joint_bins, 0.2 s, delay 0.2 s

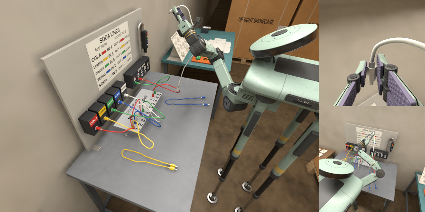R joints 48 112 -44 119 4 -95 -88, 666 14 683, 75 -33 57, -2 -88 -48, 17. Torso joints 617. Base. Camera 170 938 915, 41 -62 -66, -84 -55 -1

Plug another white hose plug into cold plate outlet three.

128 128 128 128 128 128 128 0 128 128 128 128
